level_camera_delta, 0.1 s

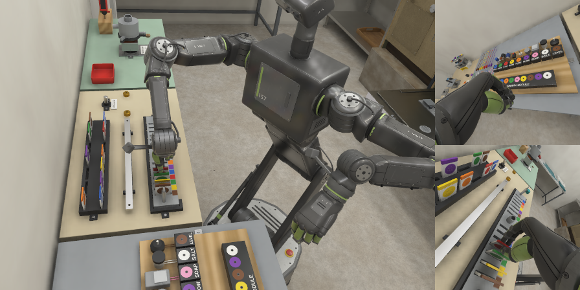R -112 873 827, 5 100 -4, -19 5 98, 6, tips 15 36 124, 24 57 126, 6 57 125, -10 41 64, -22 40 58. L 275 741 501, -1 100 0, 75 1 66, 0, tips 15 -42 124, 24 -50 125, 6 -50 125, -10 -42 60, -22 -40 55. Base. Camera 947, 6 67 74, 100 -9 0

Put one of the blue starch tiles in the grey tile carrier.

R498463499500491500512t500495500i500507500m500507500r500500502l500500501 L500500500t500498499i499501500m500501499r500500500l500500500 B500500500
